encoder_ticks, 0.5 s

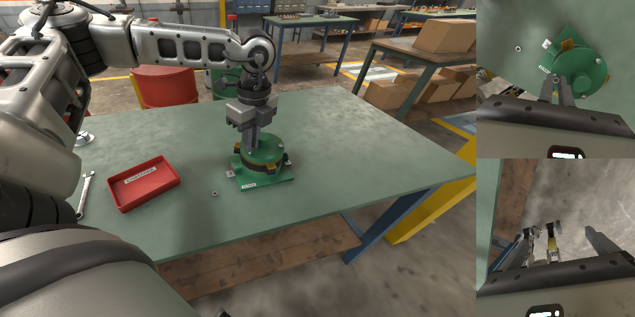R joints 118 58 -95 122 -67 98 -115, 342 -215 1067, 0 0 -100, 0 -100 0, 110. L joints 108 52 -107 106 -80 85 127, 433 228 973, 0 0 -100, 97 -26 0, 12. Torso joints 393. Base. Head 34 43. Camera 109 46 1271, 61 41 -68, 56 -83 0
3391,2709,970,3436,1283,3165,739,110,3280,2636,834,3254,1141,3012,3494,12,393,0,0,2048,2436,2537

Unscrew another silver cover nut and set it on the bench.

3390,2709,970,3436,1283,3165,739,110,3287,2661,877,3308,1149,3056,3183,0,393,0,0,2048,2435,2537
